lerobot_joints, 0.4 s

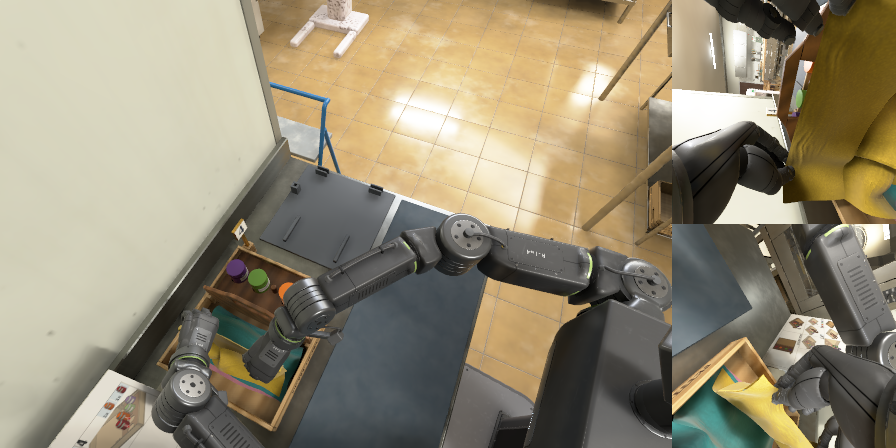R joints 97 -10 -89 50 100 -50 -41, 595 215 145, 40 4 -92, -3 100 3, 0, tips 13 36 105, 17 46 107, 4 44 108, -11 38 103, -23 40 92. L joints 86 32 -72 44 113 -51 -94, 759 229 141, 66 0 -75, -15 98 -13, 0, tips 14 -37 102, 17 -48 105, 4 -48 104, -10 -43 102, -24 -45 92. Torso joints 668. Base. Camera 391 239 857, 29 -44 -85, -86 -51 -3
{"right_j1.pos": 97.4, "right_j2.pos": -10.2, "right_j3.pos": -89.4, "right_j4.pos": 49.6, "right_j5.pos": 99.9, "right_j6.pos": -49.6, "right_j7.pos": -40.6, "right_grip.pos": 0, "right_thumb_x.pos": 12.7, "right_thumb_y.pos": 36.0, "right_thumb_z.pos": 105.3, "right_index_x.pos": 17.4, "right_index_y.pos": 45.8, "right_index_z.pos": 106.5, "right_middle_x.pos": 3.6, "right_middle_y.pos": 43.8, "right_middle_z.pos": 107.6, "right_ring_x.pos": -10.8, "right_ring_y.pos": 38.3, "right_ring_z.pos": 102.5, "right_little_x.pos": -23.3, "right_little_y.pos": 40.1, "right_little_z.pos": 92.1, "left_j1.pos": 85.7, "left_j2.pos": 32.2, "left_j3.pos": -71.7, "left_j4.pos": 44.5, "left_j5.pos": 113.0, "left_j6.pos": -50.9, "left_j7.pos": -93.8, "left_grip.pos": 0, "left_thumb_x.pos": 13.7, "left_thumb_y.pos": -37.2, "left_thumb_z.pos": 102.1, "left_index_x.pos": 17.2, "left_index_y.pos": -48.1, "left_index_z.pos": 105.2, "left_middle_x.pos": 3.9, "left_middle_y.pos": -48.0, "left_middle_z.pos": 104.4, "left_ring_x.pos": -10.4, "left_ring_y.pos": -43.2, "left_ring_z.pos": 102.4, "left_little_x.pos": -23.7, "left_little_y.pos": -45.4, "left_little_z.pos": 92.0, "t1.pos": 667.9, "forward.pos": 0.0, "left.pos": 0.0, "turn_left.pos": 0.0}

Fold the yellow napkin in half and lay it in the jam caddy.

{"right_j1.pos": 97.4, "right_j2.pos": -9.4, "right_j3.pos": -91.3, "right_j4.pos": 51.5, "right_j5.pos": 98.1, "right_j6.pos": -51.0, "right_j7.pos": -39.7, "right_grip.pos": 0, "right_thumb_x.pos": 14.8, "right_thumb_y.pos": 57.3, "right_thumb_z.pos": 96.3, "right_index_x.pos": 16.3, "right_index_y.pos": 30.6, "right_index_z.pos": 100.0, "right_middle_x.pos": 4.2, "right_middle_y.pos": 34.4, "right_middle_z.pos": 102.8, "right_ring_x.pos": -10.8, "right_ring_y.pos": 38.3, "right_ring_z.pos": 102.5, "right_little_x.pos": -23.3, "right_little_y.pos": 40.1, "right_little_z.pos": 92.1, "left_j1.pos": 83.3, "left_j2.pos": 31.9, "left_j3.pos": -70.6, "left_j4.pos": 45.8, "left_j5.pos": 113.4, "left_j6.pos": -48.1, "left_j7.pos": -94.1, "left_grip.pos": 0, "left_thumb_x.pos": 14.7, "left_thumb_y.pos": -48.0, "left_thumb_z.pos": 97.3, "left_index_x.pos": 16.7, "left_index_y.pos": -38.1, "left_index_z.pos": 101.3, "left_middle_x.pos": 3.3, "left_middle_y.pos": -45.9, "left_middle_z.pos": 103.1, "left_ring_x.pos": -10.4, "left_ring_y.pos": -44.1, "left_ring_z.pos": 102.4, "left_little_x.pos": -23.6, "left_little_y.pos": -45.4, "left_little_z.pos": 92.1, "t1.pos": 668.0, "forward.pos": 0.1, "left.pos": -0.1, "turn_left.pos": 0.0}
